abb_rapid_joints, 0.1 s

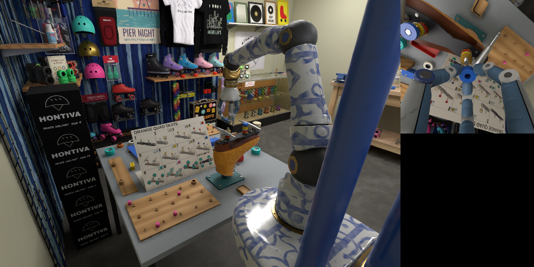R joints 27 23 20 90 -8 69 -98, 522 -99 1095, 0 1 -100, -2 100 1, 22, tips 0 -18 146, 16 10 146, -17 10 146. Torso joints 570. Base. Camera -185 500 1424, 77 -49 -40, -53 -85 0
MoveAbsJ [27.4,22.6,19.9,89.7,-7.5,69.2,-97.5], vmax, fine, tool0;
g_MoveTo 22.0;
Set_thumb [0.0,-17.7,146.1];
Set_index [16.4,9.6,146.0];
Set_middle [-17.5,10.3,145.9];
Set_torso [570.2];
Set_base [0.0,0.0,0.0];

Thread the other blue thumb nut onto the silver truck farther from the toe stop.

MoveAbsJ [27.8,22.9,19.6,91.3,-7.7,67.3,-97.8], vmax, fine, tool0;
g_MoveTo 7.5;
Set_thumb [0.0,-7.0,141.1];
Set_index [3.1,1.2,138.9];
Set_middle [-4.6,2.9,138.9];
